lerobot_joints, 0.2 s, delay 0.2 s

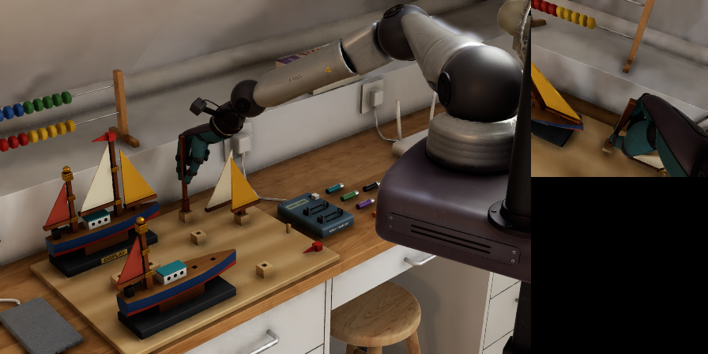R joints 49 94 60 62 98 -19 -141, 728 -153 120, 11 36 -93, 95 -30 0, 0, tips 15 35 124, 16 56 126, 7 44 73, -10 40 65, -22 39 59. Torso joints 861. Base. Camera -260 1064 891, 48 -75 -45, -84 -54 -1
{"j1.pos": 49.1, "j2.pos": 93.6, "j3.pos": 59.6, "j4.pos": 62.0, "j5.pos": 98.5, "j6.pos": -19.3, "j7.pos": -141.3, "grip.pos": 0, "thumb_x.pos": 15.0, "thumb_y.pos": 35.4, "thumb_z.pos": 124.4, "index_x.pos": 16.0, "index_y.pos": 55.9, "index_z.pos": 125.6, "middle_x.pos": 6.6, "middle_y.pos": 43.7, "middle_z.pos": 73.4, "ring_x.pos": -9.8, "ring_y.pos": 40.0, "ring_z.pos": 65.2, "little_x.pos": -21.6, "little_y.pos": 39.2, "little_z.pos": 58.9, "t1.pos": 861.1, "forward.pos": 0.0, "left.pos": 0.0, "turn_left.pos": 0.0}

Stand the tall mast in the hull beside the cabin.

{"j1.pos": 49.9, "j2.pos": 90.9, "j3.pos": 60.2, "j4.pos": 64.3, "j5.pos": 98.7, "j6.pos": -20.7, "j7.pos": -140.0, "grip.pos": 0, "thumb_x.pos": 15.2, "thumb_y.pos": 37.2, "thumb_z.pos": 123.8, "index_x.pos": 16.1, "index_y.pos": 54.1, "index_z.pos": 124.8, "middle_x.pos": 6.6, "middle_y.pos": 43.6, "middle_z.pos": 72.2, "ring_x.pos": -9.8, "ring_y.pos": 40.5, "ring_z.pos": 64.0, "little_x.pos": -20.6, "little_y.pos": 39.9, "little_z.pos": 57.2, "t1.pos": 861.1, "forward.pos": 0.0, "left.pos": 0.2, "turn_left.pos": 0.0}
